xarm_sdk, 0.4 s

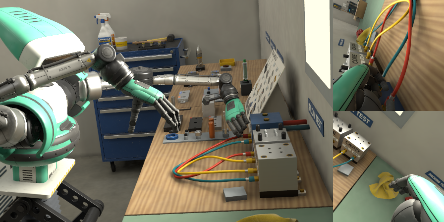R 438 -263 1142, 0 0 -100, 100 0 0, 96, tips 15 -12 123, 21 106 124, 4 106 125, -13 107 122, -28 104 102. L 672 295 902, 43 -10 -90, 19 98 -2, 8, tips 18 -31 106, 18 -64 108, 6 -44 74, -10 -40 66, -21 -39 59. Base. Camera 646 -1456 1537, -14 95 -28, 99 11 -10
right.set_servo_cartesian([437.6, -262.9, 1142.3, -179.9, 0.0, 90.0])
right.set_gripper_position(850)
right.move_thumb(14.9, -12.0, 123.1)
right.move_index(21.1, 105.6, 124.2)
right.move_middle(4.0, 106.3, 125.3)
right.move_ring(-12.5, 106.7, 121.6)
right.move_little(-28.2, 104.4, 102.2)
left.set_servo_cartesian([671.7, 295.3, 902.3, -178.9, 26.2, 169.4])
left.set_gripper_position(73)
left.move_thumb(17.7, -30.6, 106.5)
left.move_index(17.6, -64.1, 107.7)
left.move_middle(6.2, -43.7, 73.8)
left.move_ring(-9.8, -40.4, 65.9)
left.move_little(-21.5, -39.1, 59.3)
base.move(0.0, 0.0, 0.0)

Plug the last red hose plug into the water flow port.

right.set_servo_cartesian([437.1, -262.8, 1142.6, -180.0, 0.0, 90.0])
left.set_servo_cartesian([623.3, 296.3, 981.6, -178.7, 26.3, 169.4])
left.set_gripper_position(74)
left.move_thumb(17.7, -30.5, 106.5)
left.move_index(17.5, -64.5, 108.0)
left.move_middle(6.1, -44.0, 73.4)
left.move_ring(-9.9, -40.6, 65.3)
left.move_little(-21.0, -38.9, 59.0)
